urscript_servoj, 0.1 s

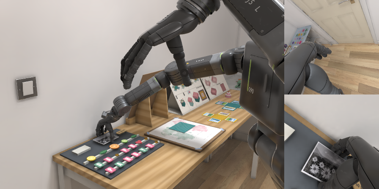R joints 70 42 -105 47 56 -39 75, 603 -476 26, 0 0 -100, 77 -64 0, 76, tips 15 2 124, 21 93 126, 4 93 125, -13 93 122, -27 90 109. L joints 94 59 -50 113 79 -107 46, 419 285 494, 0 0 -100, -100 0 0, 96, tips 15 12 123, 21 -106 124, 4 -106 125, -13 -107 122, -28 -104 102. Torso joints 386. Base. Camera 473 798 609, -4 -96 -27, -100 5 0
servoj([1.2248, 0.7263, -1.8390, 0.8283, 0.9780, -0.6837, 1.3003]) # right
rq_move(54) # right
set_thumb([0.015, 0.002, 0.124]) # right
set_index([0.021, 0.093, 0.126]) # right
set_middle([0.004, 0.093, 0.125]) # right
set_ring([-0.013, 0.093, 0.122]) # right
set_little([-0.027, 0.090, 0.109]) # right
servoj([1.6470, 1.0279, -0.8642, 1.9636, 1.3782, -1.8608, 0.8059]) # left
rq_move(0) # left
set_thumb([0.015, 0.012, 0.123]) # left
set_index([0.021, -0.106, 0.124]) # left
set_middle([0.004, -0.106, 0.125]) # left
set_ring([-0.013, -0.107, 0.122]) # left
set_little([-0.028, -0.104, 0.102]) # left
set_torso([0.386])
set_base([0.000, 0.000, 0.0000])

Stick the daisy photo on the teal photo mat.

servoj([1.2273, 0.7285, -1.8385, 0.8314, 0.9753, -0.6862, 1.3021]) # right
rq_move(93) # right
set_thumb([0.015, 0.017, 0.124]) # right
set_index([0.021, 0.088, 0.126]) # right
set_middle([0.004, 0.090, 0.125]) # right
set_ring([-0.013, 0.091, 0.122]) # right
set_little([-0.028, 0.091, 0.109]) # right
servoj([1.6471, 1.0268, -0.8647, 1.9629, 1.3776, -1.8610, 0.8059]) # left
